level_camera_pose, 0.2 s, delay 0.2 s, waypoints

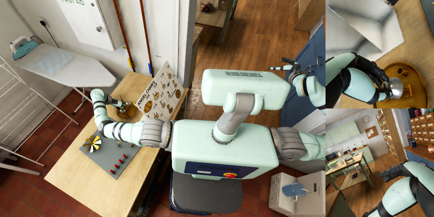R 535 570 618, -52 37 77, 82 -3 57, 81, tips 13 -10 103, 18 89 104, 3 90 105. L -356 931 623, 1 99 15, -100 1 0, 10, tips 13 -28 105, 21 -50 105, 6 -50 105. Base. Camera 1871, -5 83 55, 100 6 0
R634643404448537577582497557081t500500500i500500500m500500500 L411733406501599515400501500010t500500500i500500500m500500500 B500500500

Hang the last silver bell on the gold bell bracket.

R634643405448537577582497557081 L411733406500599514400500500000t501495498i499502500m500503499
